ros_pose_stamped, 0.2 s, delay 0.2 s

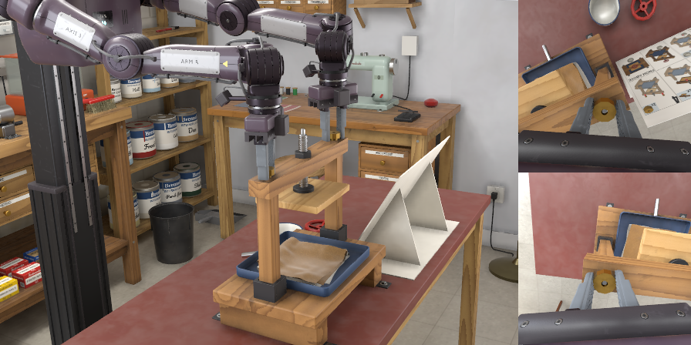R 665 -167 1087, 0 0 -100, -21 98 0, 29. L 667 148 1086, 0 0 -100, 50 86 0, 32. Base. Camera 1296 -1240 1476, -49 82 -30, 86 51 -4
right_pose: {position: {x: 0.6647, y: -0.1669, z: 1.0865}, orientation: {x: 0.105, y: -0.995, z: 0.001, w: 0.001}}
right_gripper: {position: 0.0294}
left_pose: {position: {x: 0.6674, y: 0.1481, z: 1.0862}, orientation: {x: -0.261, y: -0.965, z: -0.001, w: 0.001}}
left_gripper: {position: 0.0315}
base: {forward: 0.0000, left: 0.0000, turn_left: 0.000}

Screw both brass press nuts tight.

right_pose: {position: {x: 0.6650, y: -0.1664, z: 1.0868}, orientation: {x: -0.018, y: -1.000, z: 0.001, w: 0.002}}
right_gripper: {position: 0.0010}
left_pose: {position: {x: 0.6674, y: 0.1469, z: 1.0856}, orientation: {x: -0.375, y: -0.927, z: -0.004, w: 0.000}}
left_gripper: {position: 0.0010}
base: {forward: 0.0001, left: 0.0002, turn_left: 0.000}
